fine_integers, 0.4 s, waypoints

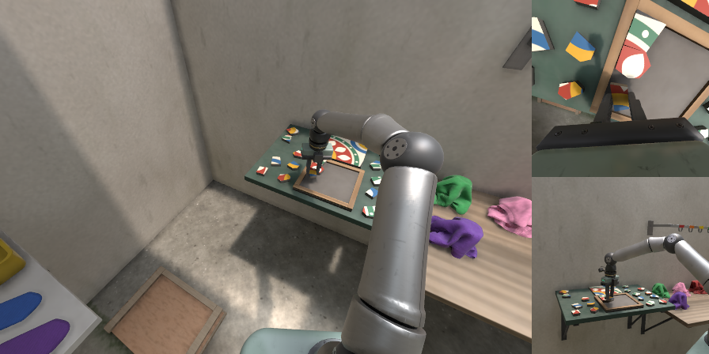R 678 -4 66, 0 0 -100, 3 -100 0, 28. Camera 15 154 665, 72 4 -70, 5 -100 0
67778,-392,6605,31385,442,34,2810

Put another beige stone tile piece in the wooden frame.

68884,375,6461,30677,-6622,20,2217
